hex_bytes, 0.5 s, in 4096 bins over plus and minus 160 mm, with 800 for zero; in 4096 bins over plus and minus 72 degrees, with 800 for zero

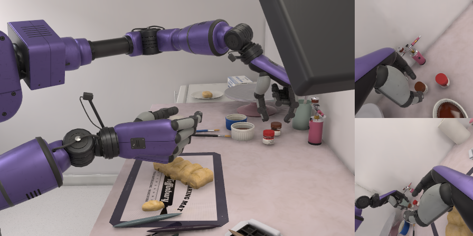R 3 328 997, 56 -3 83, 83 4 -56, 37, tips 26 38 218, 27 126 219, 11 76 130, -17 70 115, -38 68 104. L 356 430 1214, -1 100 1, -94 -1 33, 30, tips 26 -42 218, 27 -122 219, 11 -76 129, -17 -70 115, -37 -68 104. Camera 506, -2 32 95, 100 6 0

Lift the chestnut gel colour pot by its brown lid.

800800800800800800C6E8008008008008008008008008008008008008008008007FE80190380380A800D3680283B8078037FD80180180281380280381080C8007FE
